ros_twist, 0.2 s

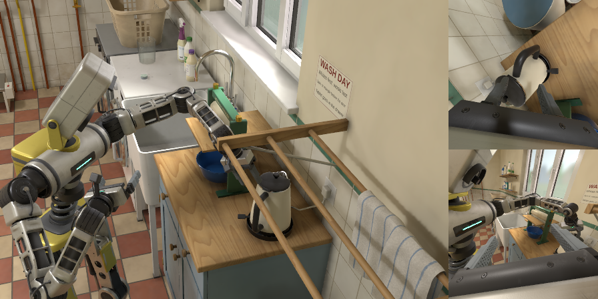R 308 -67 427, -27 96 -7, 90 28 35, 110. L 568 326 256, 44 21 -87, -90 6 -44, 60. Camera 1100 -1025 1337, -36 76 -55, 89 45 3

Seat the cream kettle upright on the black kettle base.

right_twist: {linear: {x: 0.000, y: 0.000, z: 0.000}, angular: {x: 0.00, y: 0.00, z: 0.00}}
right_gripper: {position: 0.110}
left_twist: {linear: {x: -0.013, y: -0.001, z: 0.009}, angular: {x: 0.00, y: 0.00, z: 0.00}}
left_gripper: {position: 0.060}
